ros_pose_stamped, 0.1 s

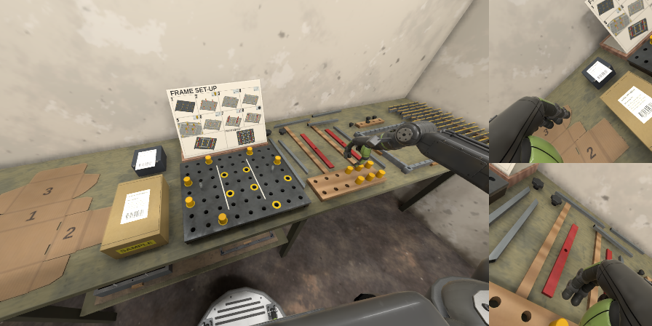R 494 -529 933, 0 1 -100, 100 2 0, 35, tips 15 22 124, 24 72 125, 6 72 125, -10 40 66, -22 38 59. L 302 430 1179, 0 0 -100, -100 0 0, 96, tips 15 12 123, 21 -106 124, 4 -106 125, -13 -107 122, -28 -104 102. Base. Head -10 45. Camera 100 -15 1390, 70 -12 -71, -18 -98 0
right_pose: {position: {x: 0.4941, y: -0.5293, z: 0.9327}, orientation: {x: -0.699, y: -0.715, z: -0.001, w: 0.003}}
right_gripper: {position: 0.0352}
right_thumb: {thumb_x: 0.0150, thumb_y: 0.0217, thumb_z: 0.1242}
right_index: {index_x: 0.0237, index_y: 0.0719, index_z: 0.1254}
right_middle: {middle_x: 0.0064, middle_y: 0.0720, middle_z: 0.1255}
right_ring: {ring_x: -0.0098, ring_y: 0.0404, ring_z: 0.0659}
right_little: {little_x: -0.0217, little_y: 0.0385, little_z: 0.0590}
left_pose: {position: {x: 0.3017, y: 0.4297, z: 1.1789}, orientation: {x: -0.707, y: 0.707, z: 0.000, w: 0.001}}
left_gripper: {position: 0.0960}
left_thumb: {thumb_x: 0.0151, thumb_y: 0.0120, thumb_z: 0.1231}
left_index: {index_x: 0.0211, index_y: -0.1057, index_z: 0.1242}
left_middle: {middle_x: 0.0040, middle_y: -0.1062, middle_z: 0.1253}
left_ring: {ring_x: -0.0125, ring_y: -0.1069, ring_z: 0.1215}
left_little: {little_x: -0.0281, little_y: -0.1044, little_z: 0.1022}
base: {forward: 0.0000, left: 0.0000, turn_left: 0.000}
head: {pan: -0.176, tilt: 0.784}

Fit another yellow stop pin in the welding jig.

right_pose: {position: {x: 0.5002, y: -0.5543, z: 0.9106}, orientation: {x: -0.711, y: -0.703, z: 0.003, w: 0.001}}
right_gripper: {position: 0.0354}
right_thumb: {thumb_x: 0.0151, thumb_y: 0.0218, thumb_z: 0.1242}
right_index: {index_x: 0.0234, index_y: 0.0718, index_z: 0.1252}
right_middle: {middle_x: 0.0064, middle_y: 0.0719, middle_z: 0.1255}
right_ring: {ring_x: -0.0098, ring_y: 0.0403, ring_z: 0.0660}
right_little: {little_x: -0.0212, little_y: 0.0381, little_z: 0.0585}
left_pose: {position: {x: 0.3019, y: 0.4295, z: 1.1790}, orientation: {x: -0.707, y: 0.707, z: 0.000, w: 0.001}}
base: {forward: 0.0000, left: 0.0001, turn_left: 0.000}
head: {pan: -0.175, tilt: 0.784}
